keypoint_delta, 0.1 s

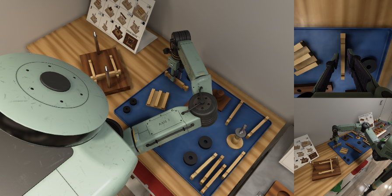R 159 1001 837, 1 100 0, 71 0 70, 23. Base. Camera 1046, 2 82 57, 100 -2 0

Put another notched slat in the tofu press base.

R500510500500500500500500500 B500500500
